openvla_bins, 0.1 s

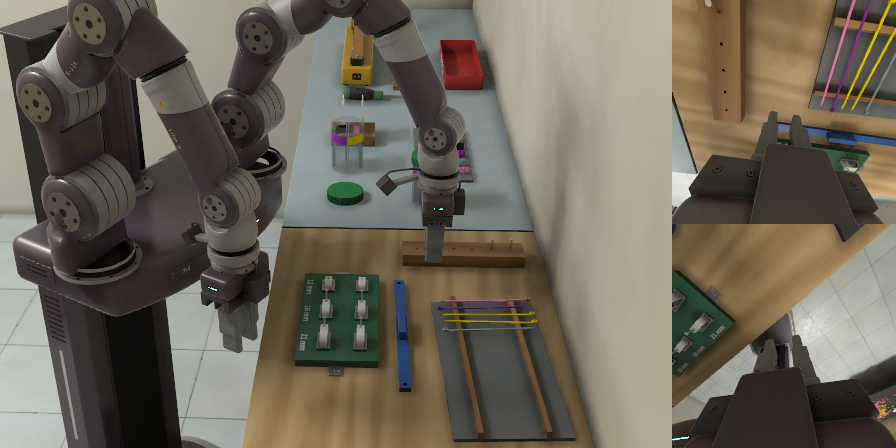R -136 159 1354, 1 87 49, -54 42 -73, 24. L 166 46 1630, -1 87 49, -5 49 -87, 20. Base. Camera 920, 0 -87 -49

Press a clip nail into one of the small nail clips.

128 128 128 128 128 128 66 147 122 141 128 128 128 54 128 128 128
